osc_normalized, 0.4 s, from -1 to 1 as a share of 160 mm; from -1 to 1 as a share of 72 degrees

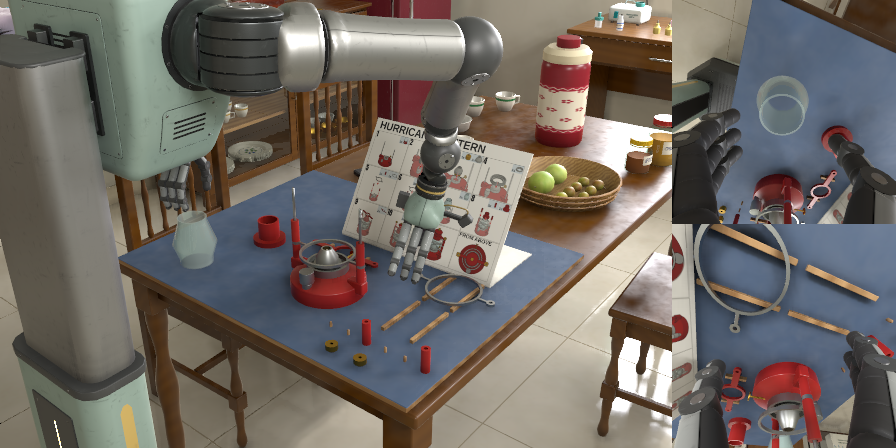R 542 -180 120, -10 19 -98, -91 -41 1, 126, tips 0 -75 145, 23 74 147, 0 74 147, -23 102 129. L 379 314 185, 1 -3 -100, 97 25 0, 97, tips 0 59 145, 23 -55 147, 0 -55 146, -23 -55 146. Base. Camera -575 -951 863, 68 59 -44, 65 -76 -3

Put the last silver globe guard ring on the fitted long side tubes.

[0.314, -0.241, -0.149, -0.094, -0.081, 0.344, -1.00, 0.000, 0.000, 0.000, 0.000, 0.000, 0.000, 0.000, 0.000, 0.000, 0.000, 0.000, 0.000, -0.020, 0.020, -0.074, 0.018, 0.004, -0.001, -0.49, 0.000, 0.015, 0.004, 0.000, -0.007, 0.003, 0.000, 0.017, 0.003, 0.000, 0.020, 0.004, 0.000, 0.000, 0.000]
